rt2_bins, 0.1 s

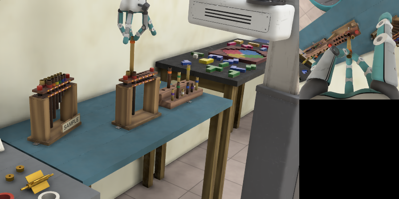R 510 131 945, 1 0 -100, 93 37 1, 10, tips 0 -12 146, 100 -32 140, 8 11 146, -8 11 146, -100 -32 140. Base. Camera -609 1001 1223, 71 -61 -34, -64 -77 5

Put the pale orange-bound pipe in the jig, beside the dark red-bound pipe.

0 128 128 126 128 128 128 255 128 128 128 128 128 128 128 128 128 128 128 128 128 128 128 128 128 128
